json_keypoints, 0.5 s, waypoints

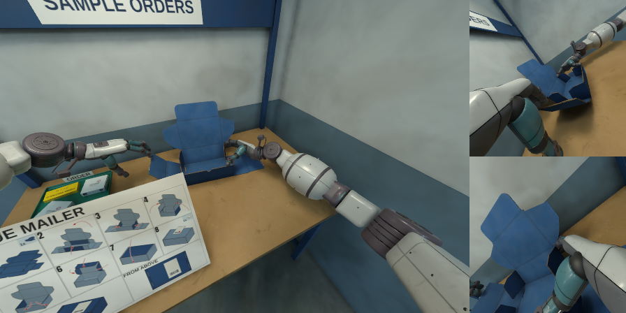R 831 94 69, -26 92 -30, 96 23 -15, 119, tips 25 -40 134, 29 154 136, 6 155 136. L 690 443 120, 30 -24 -93, -65 65 -38, 100, tips 22 2 154, 29 -118 155, 6 -118 154. Base. Head 3 40. Camera 225 4 568, 77 4 -64, 5 -100 0
{"right": {"points": [862.6, -16.0, 104.8, 764.2, 78.4, 79.4, 898.0, 110.0, 59.0], "thumb": [24.9, -39.6, 133.8], "index": [29.4, 154.2, 135.7], "middle": [5.8, 155.3, 136.2]}, "left": {"points": [654.6, 471.6, 231.1, 650.9, 482.1, 97.5, 729.2, 403.7, 142.8], "thumb": [21.6, 1.8, 153.6], "index": [29.4, -118.3, 154.5], "middle": [5.8, -118.4, 154.4]}, "base": [0.0, 0.0, 0.000], "head": [0.051, 0.698]}

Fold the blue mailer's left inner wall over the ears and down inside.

{"right": {"points": [864.7, -9.9, 98.7, 760.7, 78.0, 72.2, 892.5, 118.9, 55.4], "thumb": [14.4, -37.5, 133.6], "index": [30.7, 153.7, 135.9], "middle": [5.8, 155.5, 136.1]}, "left": {"points": [619.3, 472.3, 239.2, 615.1, 483.3, 105.6, 695.5, 406.4, 150.7], "thumb": [21.4, 1.7, 153.7], "index": [29.5, -118.6, 154.1], "middle": [5.9, -119.0, 154.9]}, "base": [0.0, 0.1, 0.001]}
